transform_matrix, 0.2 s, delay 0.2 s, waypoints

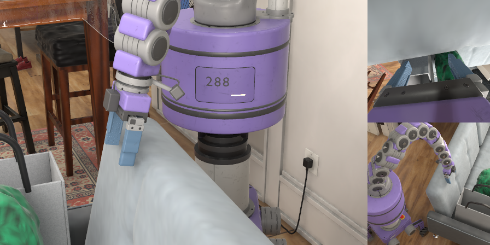R 499 -210 823, 10 -23 -97, 91 41 0, 94. Camera 1518 -32 1294, -92 -5 -38, -5 100 -1
matrix: -0.400 0.911 0.102 0.499 0.882 0.413 -0.228 -0.210 -0.250 -0.001 -0.968 0.823; gripper: 0.094

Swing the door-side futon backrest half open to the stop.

matrix: -0.400 0.911 0.102 0.495 0.882 0.413 -0.228 -0.203 -0.249 -0.002 -0.968 0.821
